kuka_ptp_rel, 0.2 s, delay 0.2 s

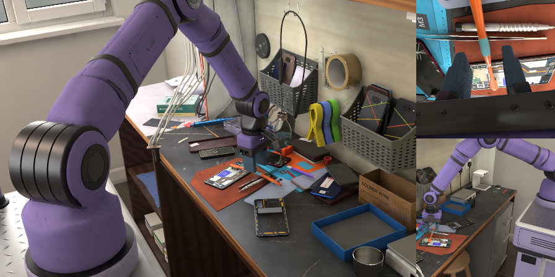R joints -44 63 -12 86 22 33 85, 783 334 50, -1 1 -100, -91 -42 0, 40. Camera 179 -845 746, 33 85 -42, 91 -40 -9

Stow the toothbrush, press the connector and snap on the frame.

PTP_REL {A1 0.14, A2 0.84, A3 0.18, A4 -0.39, A5 0.14, A6 -0.47, A7 -0.12}
